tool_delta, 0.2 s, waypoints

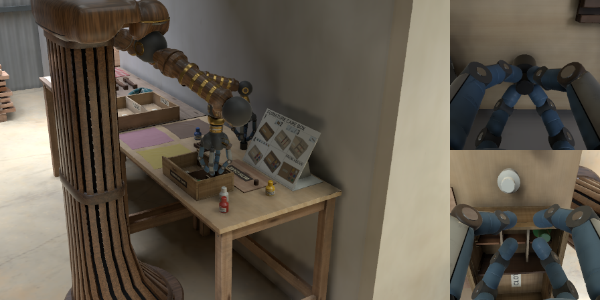R -39 1050 2278, -4 100 -6, -98 -3 21, 36, tips 0 -28 179, 28 0 179, 0 28 179, -28 0 179. L 113 1129 2864, 0 100 0, -98 0 21, 19, tips 0 17 179, 19 0 178, 0 -21 179, -20 0 178. Base. Camera 2045, 0 39 92, 100 -1 0

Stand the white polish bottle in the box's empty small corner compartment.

R512471508503494500501t500500500i500500500m500500500r500500500 L500500500500500500485t500488494i484498492m499519490r517501491 B500500500
